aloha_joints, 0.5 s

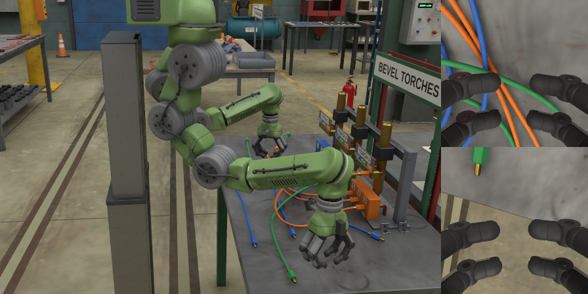R joints 35 -27 63 72 128 135 76, 378 -408 87, 2 -4 -100, 95 32 0, 22, tips 18 -19 131, 18 19 130, -18 19 131, -18 -19 131. L joints 15 -33 61 82 51 -137 8, 395 285 84, 2 3 -100, -87 49 -1, 22, tips 18 19 130, 18 -19 130, -18 -19 130, -18 19 131. Torso joints 815. Base. Camera 4 -1288 738, 12 93 -36, 99 -12 1
[0.259, -0.583, 1.066, 1.428, 0.891, -2.399, 0.134, 0.17, 0.018, 0.019, 0.130, 0.018, -0.019, 0.130, -0.018, -0.019, 0.130, -0.018, 0.019, 0.131, 0.604, -0.466, 1.100, 1.260, 2.238, 2.362, 1.320, 0.18, 0.018, -0.019, 0.131, 0.018, 0.019, 0.130, -0.018, 0.019, 0.131, -0.018, -0.019, 0.131, 0.815, 0.000, 0.000, 0.000]

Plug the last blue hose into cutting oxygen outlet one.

[0.561, -0.639, 1.001, 1.515, 0.828, -2.320, -0.020, 0.18, 0.018, 0.019, 0.130, 0.018, -0.019, 0.130, -0.018, -0.019, 0.130, -0.018, 0.019, 0.131, 0.603, -0.465, 1.100, 1.259, 2.237, 2.361, 1.321, 0.18, 0.019, -0.019, 0.131, 0.018, 0.019, 0.130, -0.018, 0.019, 0.131, -0.018, -0.020, 0.130, 0.815, 0.000, 0.000, 0.000]
